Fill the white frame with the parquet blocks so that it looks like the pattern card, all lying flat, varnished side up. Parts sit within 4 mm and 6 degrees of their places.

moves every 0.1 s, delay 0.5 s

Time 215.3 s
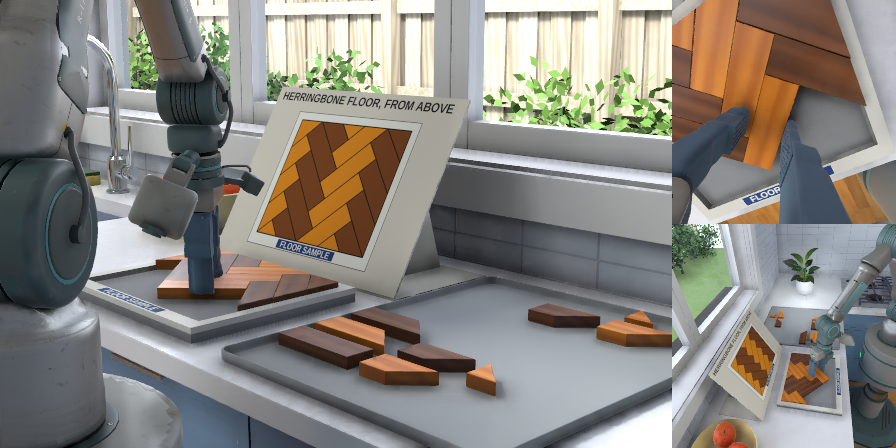C511 R456586574501600506496506400043e442454506

R531488482499511501500
R542493475499516501500
R550497471499520501500
R553498470498523501500
R554499470498524501500
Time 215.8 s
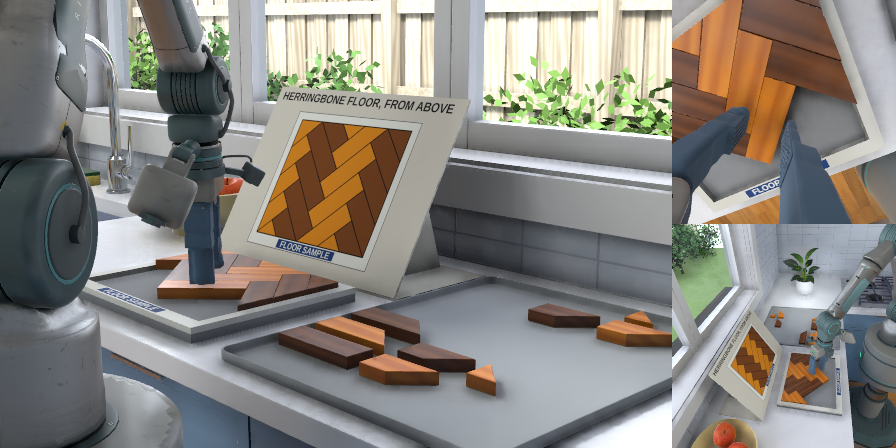C511 R457582573501600506494506400043e442452503

R554500470498524500500
R554499469498523499500
R553499470498522499500
R546502474498519500500
R537506478498515500500
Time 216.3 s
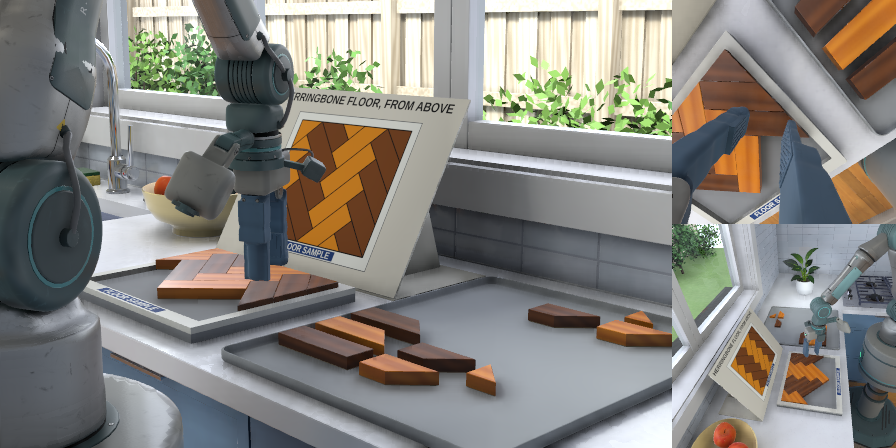C511 R479579562500600504465504406043e450450496

R525509485499509499500
R514509491499504499500
R505507496
R502504498500501499500
R500501499
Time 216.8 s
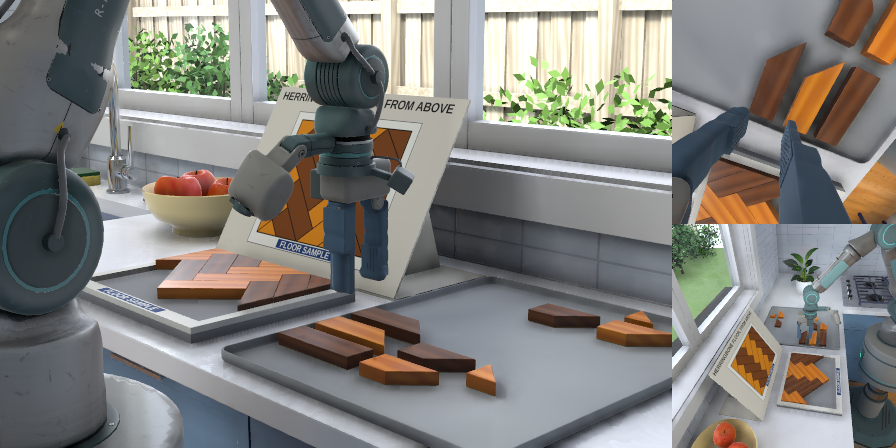C511 R506579547499600501432500427043e462451492

hold
hold
hold
hold
hold
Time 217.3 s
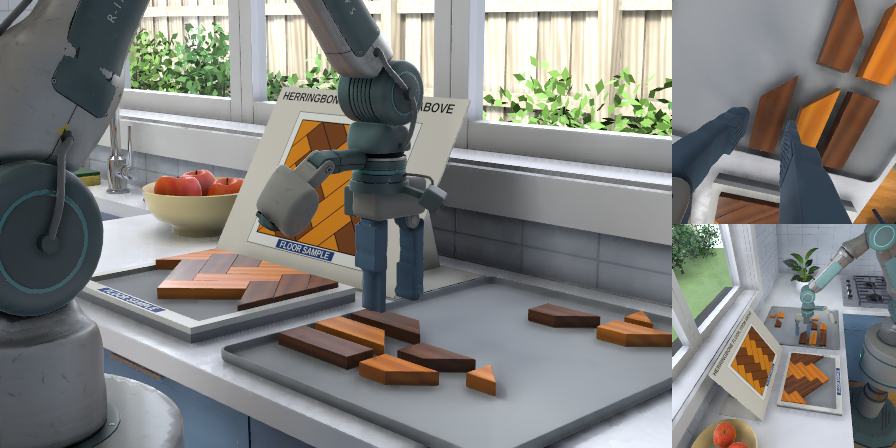C511 R513583543499600500426500433043e467454493

R500504499
R500510498500499500500
R500513498
R500513499
R500510500
R499506499
R499502499
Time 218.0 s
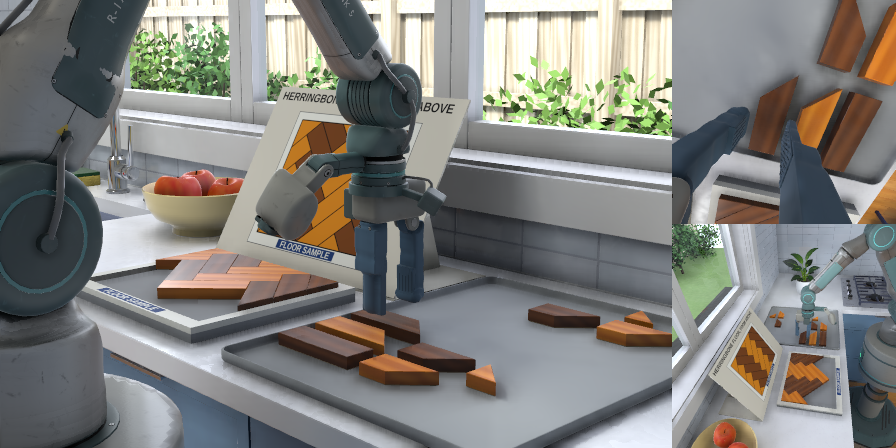C511 R514586543500600500426500433043e468454494

hold
hold
hold
hold
hold
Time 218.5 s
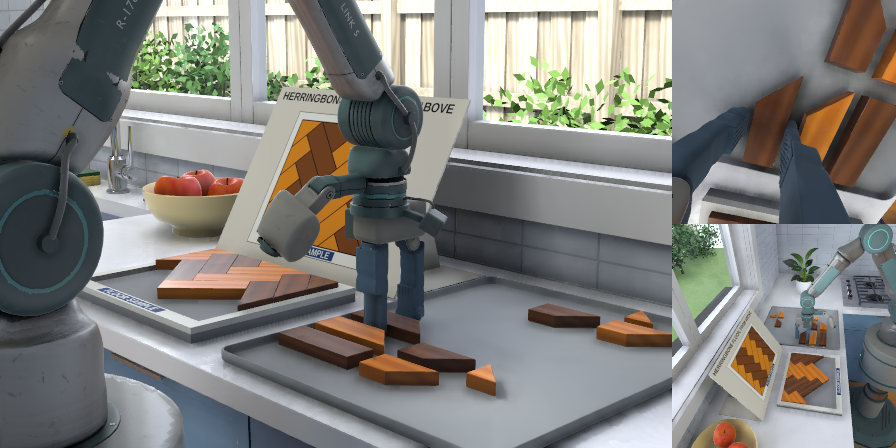C511 R514590543500600500426500433043e470456496

hold
R500499499500500500491
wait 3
R499493499
R499484499
R496476500
R490473502500501500500
R478477506500506500500
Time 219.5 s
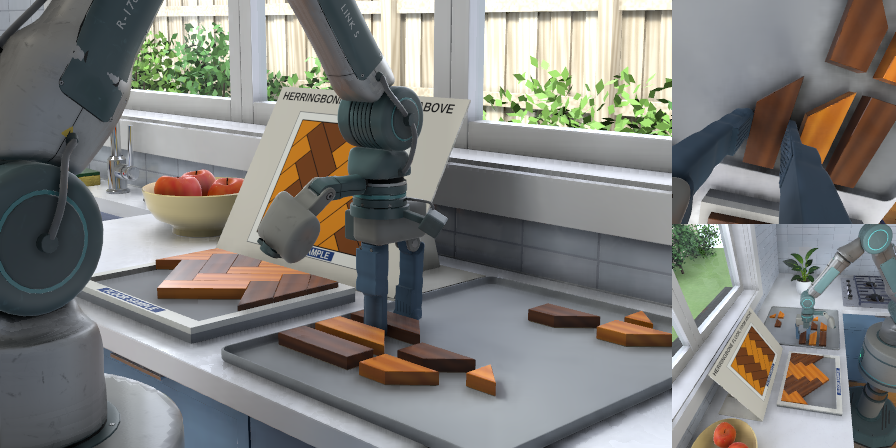C511 R514591543500600500426500433038e470456496

R463484511500512500500
R453492514500519500500
R451496516500524500500
R452498515500526501500
R453499515500527501500
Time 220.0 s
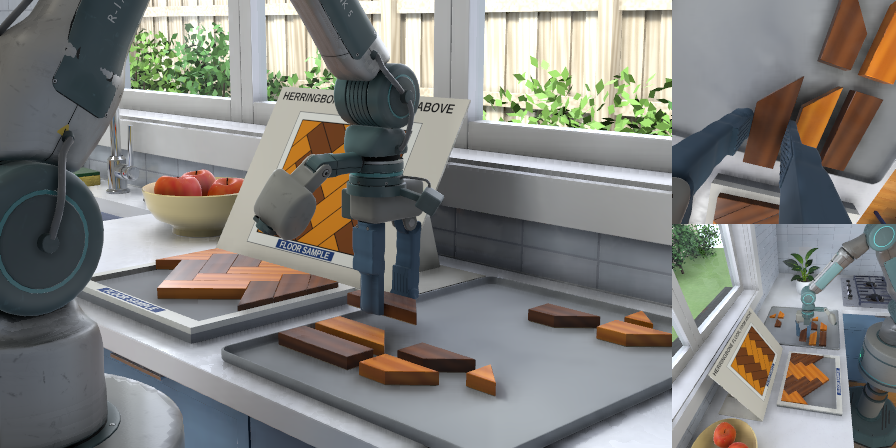C511 R512583544500600500426500433038e466453493

R453499515501527501500
R451499515501526501500
R452499514501522501500
R457501513501516501500
R466503511501510501500
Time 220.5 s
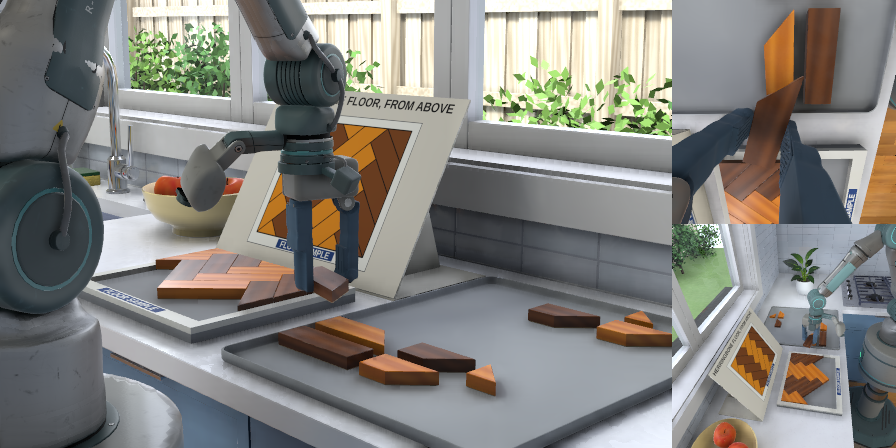C511 R490579551501600499407501462038e454449492

R477506507
R487506503500500501500
R494504501
R497501500
hold
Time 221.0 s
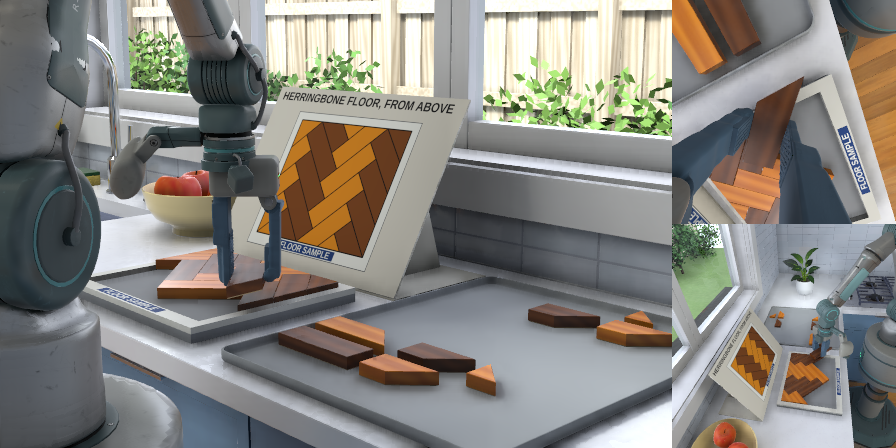C511 R466579559501600500400501503038e445448495

hold
hold
hold
hold
hold
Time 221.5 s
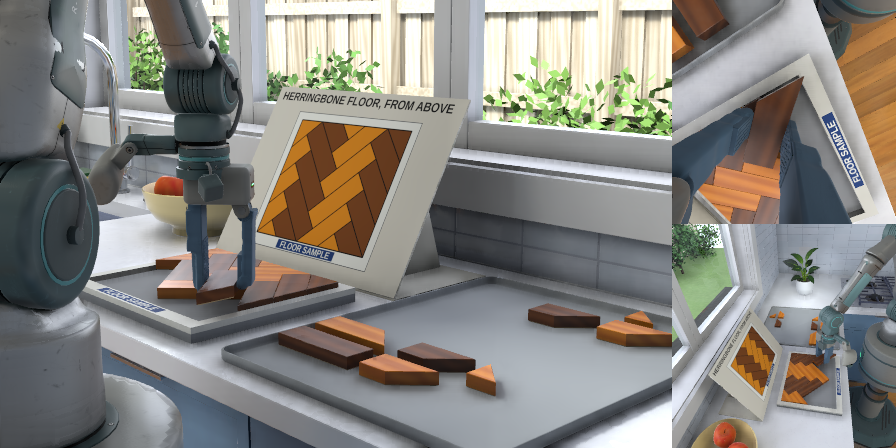C511 R460582561499600500400499506038e443449498

R501502498
R501504497501499500500
R501507498
R500506498
R501504500
R502501500
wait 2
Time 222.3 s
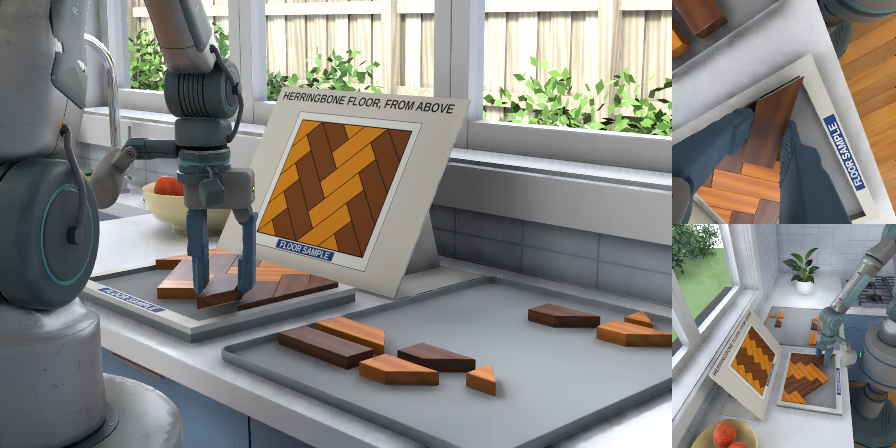C511 R460583561499600501400499505038e443450498

hold
hold
hold
hold
hold
R500498499500500500510
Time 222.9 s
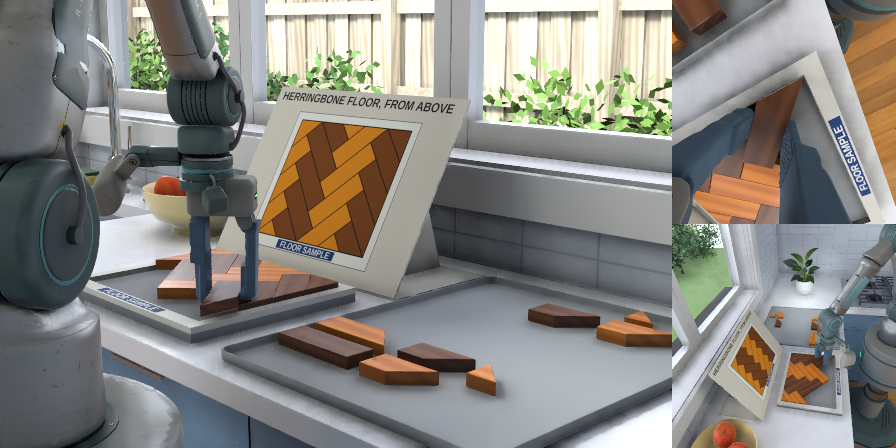C511 R461585561499600501400499505038e444451500

R500498499500500500505
hold
R499499499
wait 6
R499497499
R498495499
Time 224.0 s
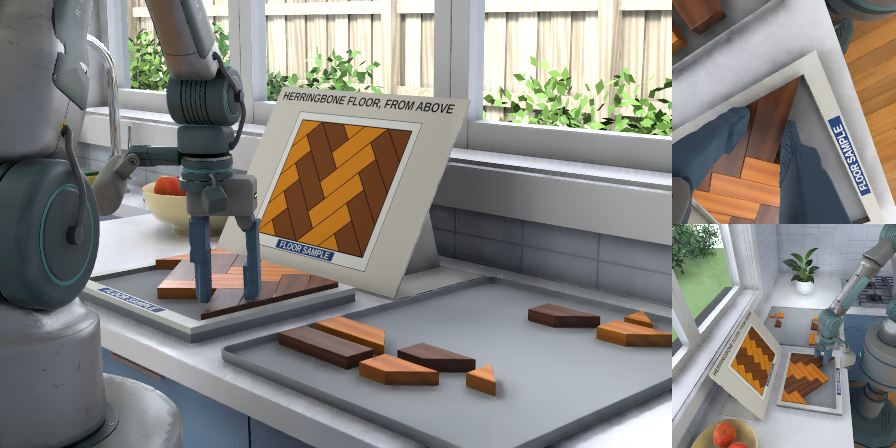C511 R461585562499600501400499505043e444451500

R498494499
R499496498
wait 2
R500499499
R503495496500502500500
R508486491500506500500
R518483482500515500500
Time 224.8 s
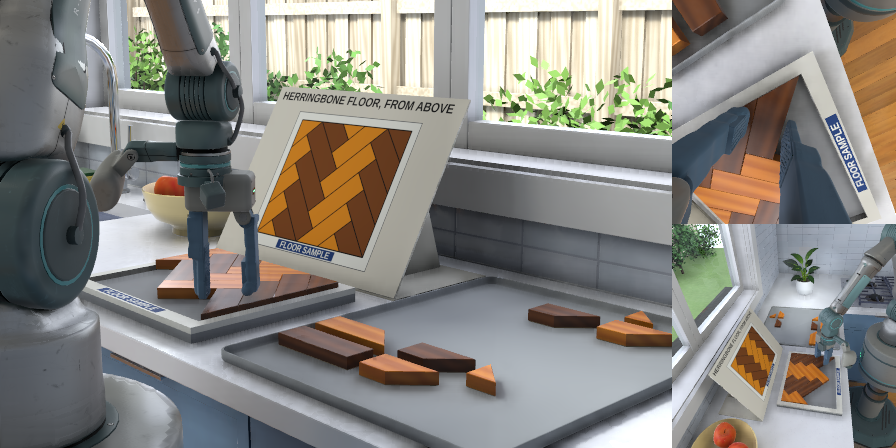C511 R460584562499600501400499505043e443450499

R529487472500527500500
R538493466500538500500
R541496464499545499500
R540498464499549499500
R538499464499550499500
R537499464499551499500
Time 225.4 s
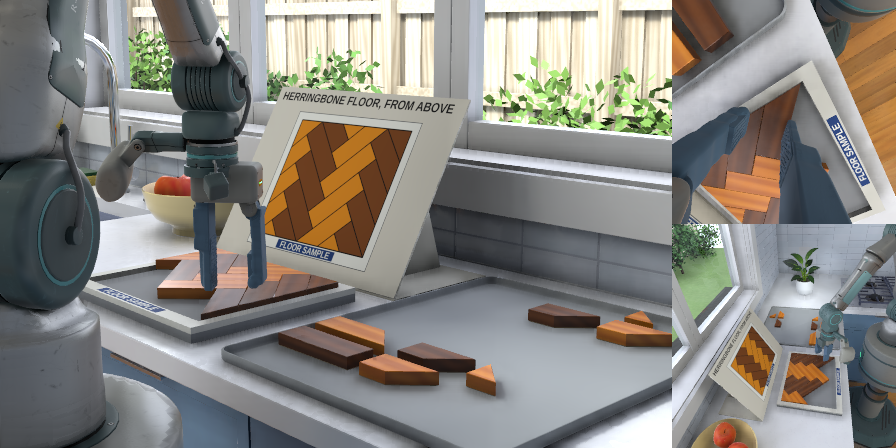C511 R464580558499600501401499515043e444448494

R537499465499552499500
R538499465499552499500
R539499465499552499500
R539499464499551499500
R541499463499549499500
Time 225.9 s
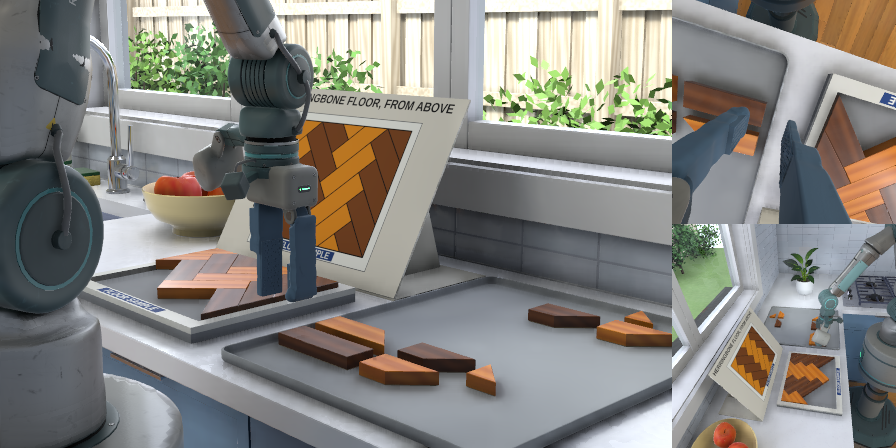C511 R484578541499600501440499580043e450446485

R539501464499543499500
R535504468499535499500
R526508476498524499500
R516510485498512499500
R508508493499504499500
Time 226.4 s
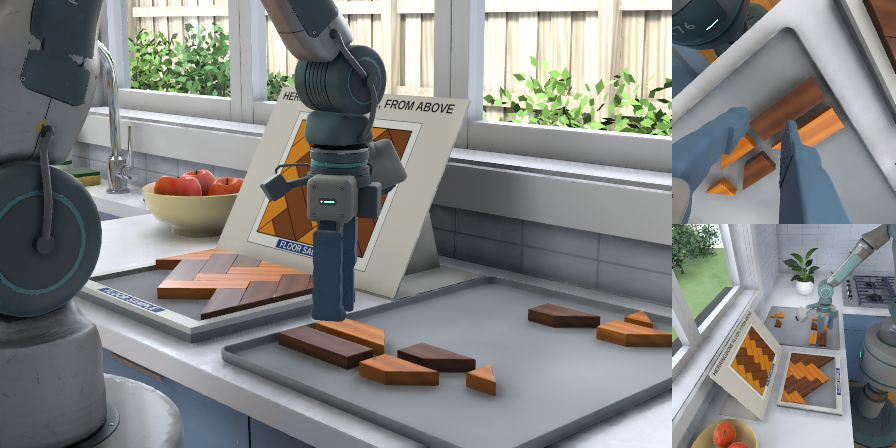C511 R506579521499600501537499593043e458445477

R503505497
R500502498
R499501499
hold
hold
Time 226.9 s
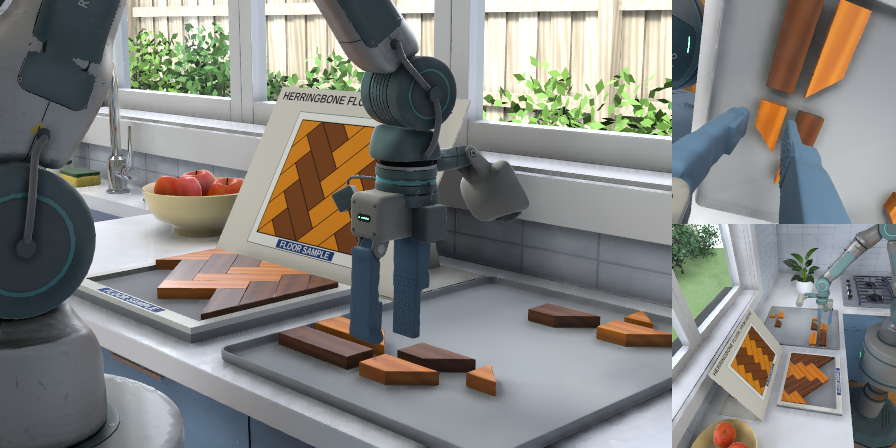C511 R519582509499600501574500567043e465447476

hold
hold
hold
hold
R499504499500500499500
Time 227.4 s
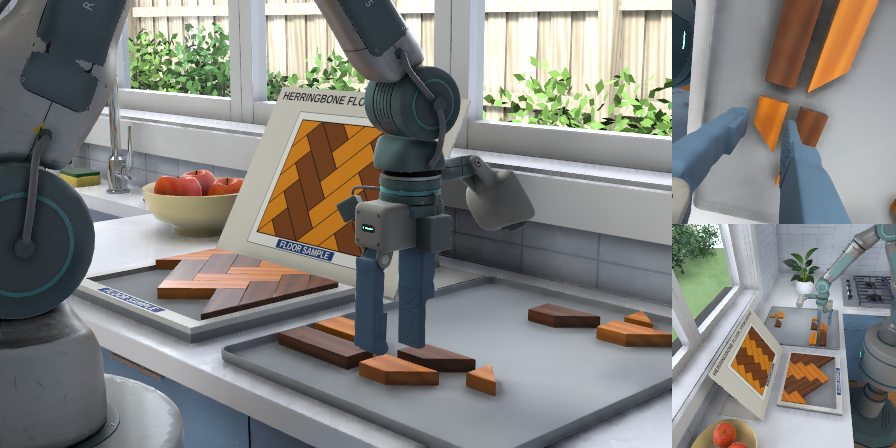C511 R520583508500600500574500567043e467448476

R498510499
R498514499500501499500
R498513499
R499510498
R499506498
R499503499
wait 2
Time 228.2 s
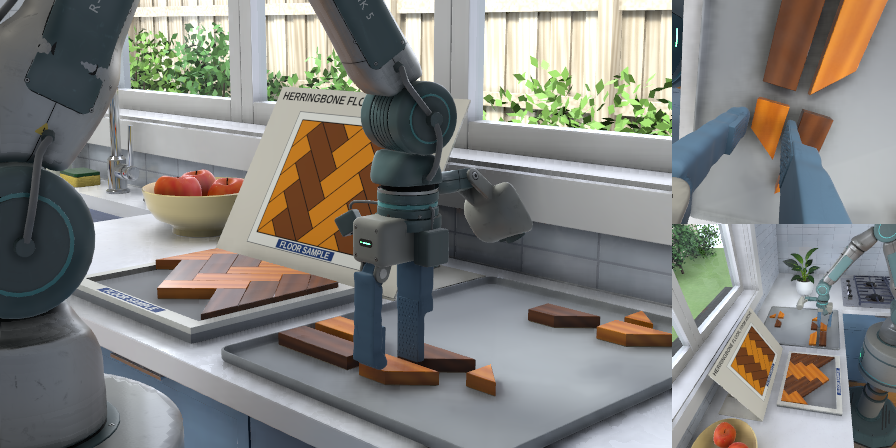C511 R520588508501600500575499567043e469449477

hold
hold
hold
hold
R499499500500500500491
hold
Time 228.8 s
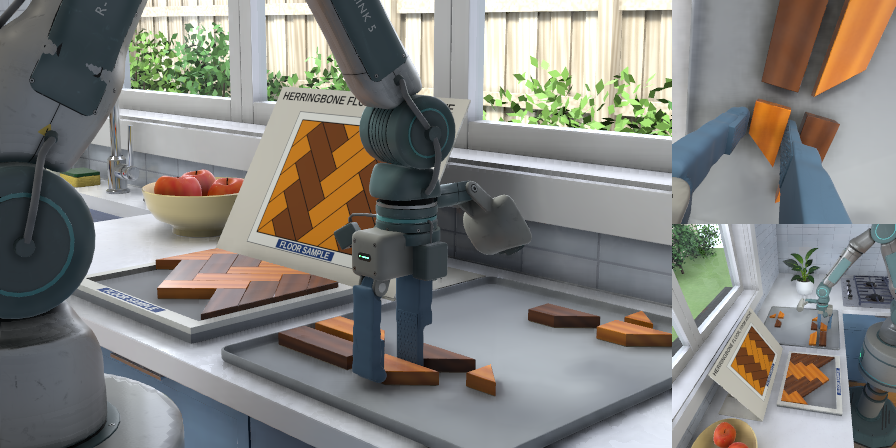C511 R520591508501600500575499566043e471450479

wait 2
R499493499
R499484499
R497476502500498500500
R493473507500494500500
R483477517500484500500
R471484530500471500500
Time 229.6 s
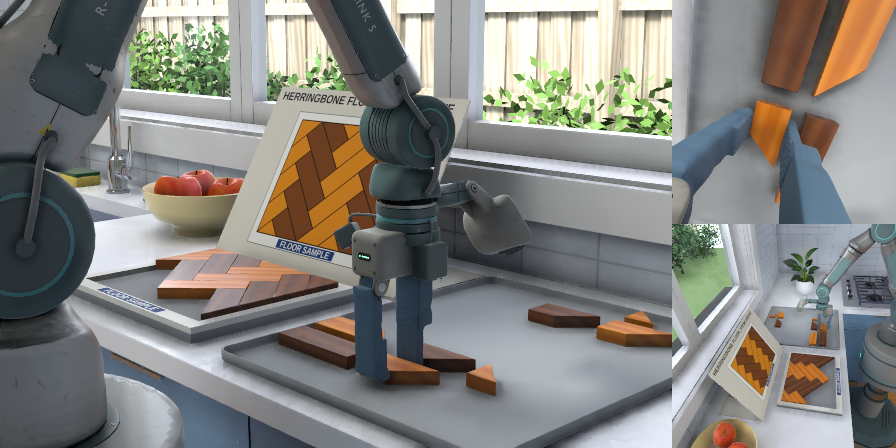C511 R520591508501600500575499566038e471450479

R462492538500459500500
R460497542500451501500
R460499541501447502500
R461499540501446502500
R462499537501445501500
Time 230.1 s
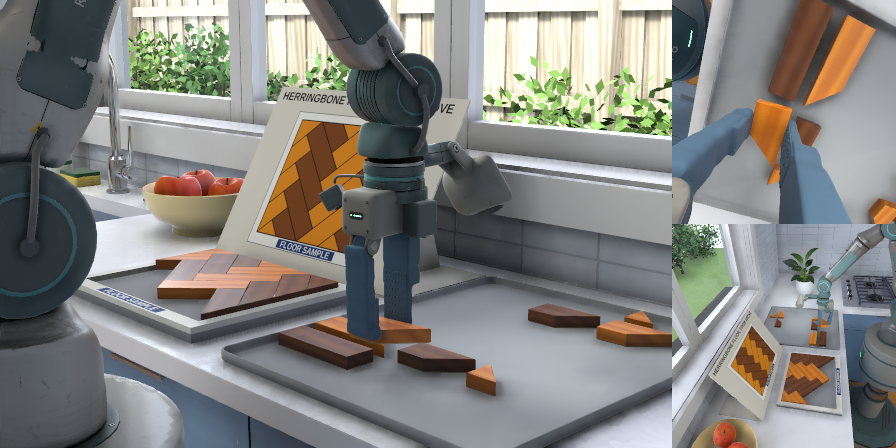C511 R513579515501600500558499581038e460446476

R464499536500445501500
R465499536500445502500
R466499536500445502500
R466500535501445502500
R466499534501446502500
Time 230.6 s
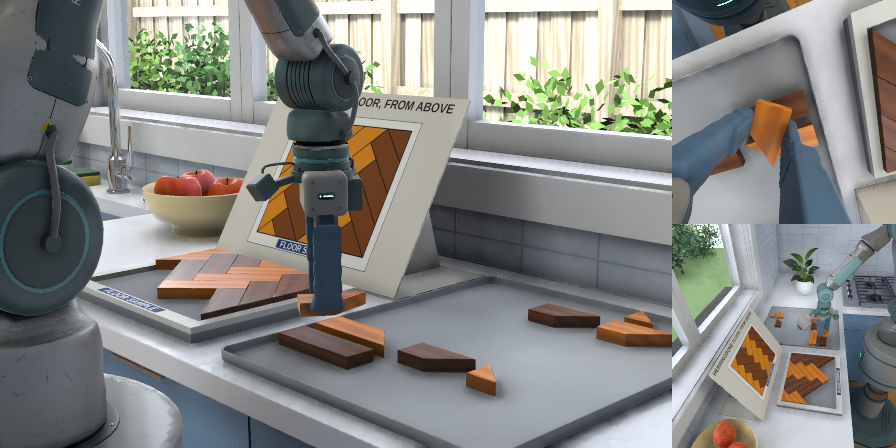C511 R495578534502600500479501598038e454446482

R466499534500446501500
R466499534500447501500
R466500535500447501500
R466499536501448501500
R464499537501449501500
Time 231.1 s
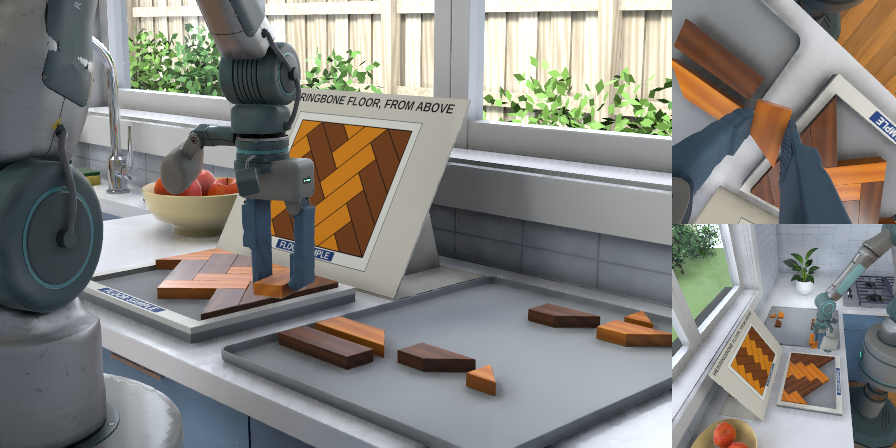C511 R476578554501600500404501528038e448448492

R463499538500450501500
R461500539500452501500
R460499542500454501500
R461500540501460501500
R465501535501468501500
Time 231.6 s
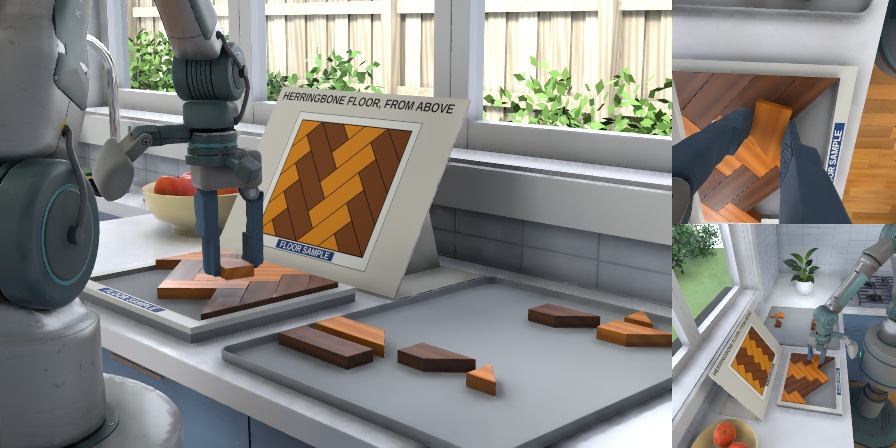C511 R460578571501600500416501446038e443451501

R473503526501479501500
R483504517501489501500
R490505509
R496504503
R498501500
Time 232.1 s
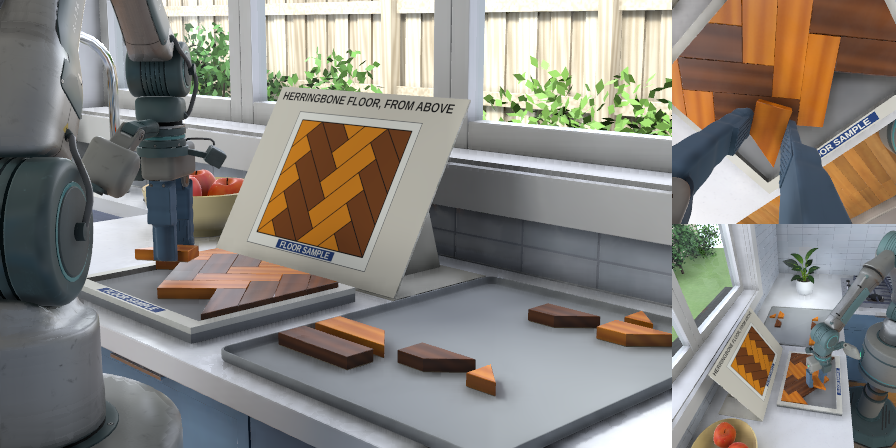C511 R440579592500600499480499402038e436458514

hold
R500499499
R500499499
hold
hold
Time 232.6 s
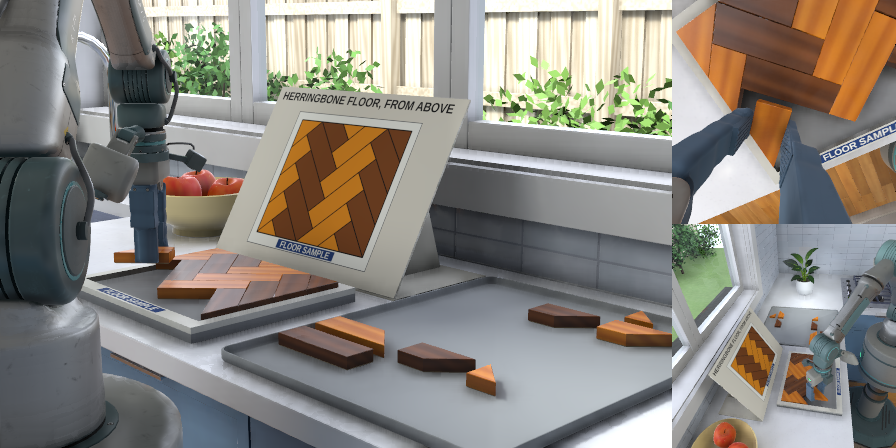C511 R434581599500600500495500400038e433463521

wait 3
R500501498500500499500
R500505498
R499509498500500499500
R499511498
R500509498
R500505499
hold
